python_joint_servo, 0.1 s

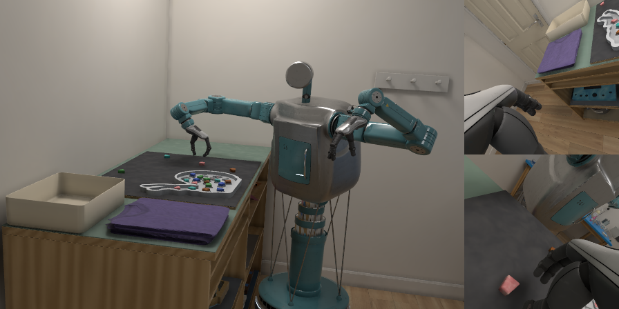R joints 110 72 -102 94 128 -96 -106, 404 -370 926, 1 0 -100, -61 79 0, 36, tips 15 21 124, 24 72 125, 7 72 126. L joints 114 104 -67 126 94 -86 23, 368 441 1080, 0 0 -100, -100 0 0, 96, tips 15 12 123, 21 -106 124, 4 -106 125. Torso joints 229. Base. Camera 1696 1480 1406, -61 -76 -21, -79 62 5
right.servo_j([1.916, 1.255, -1.774, 1.633, 2.234, -1.681, -1.844])
right.gripper.move(0.036)
right.move_thumb(0.015, 0.021, 0.124)
right.move_index(0.024, 0.072, 0.125)
right.move_middle(0.007, 0.072, 0.126)
left.servo_j([1.997, 1.813, -1.173, 2.202, 1.644, -1.507, 0.407])
left.gripper.move(0.096)
left.move_thumb(0.015, 0.012, 0.123)
left.move_index(0.021, -0.106, 0.124)
left.move_middle(0.004, -0.106, 0.125)
torso.move(0.229)
base.move(0.000, 0.000, 0.000)

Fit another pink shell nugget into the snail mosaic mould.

right.servo_j([1.909, 1.277, -1.772, 1.633, 2.218, -1.720, -1.887])
right.move_middle(0.007, 0.072, 0.125)
left.servo_j([2.000, 1.813, -1.170, 2.203, 1.647, -1.511, 0.407])
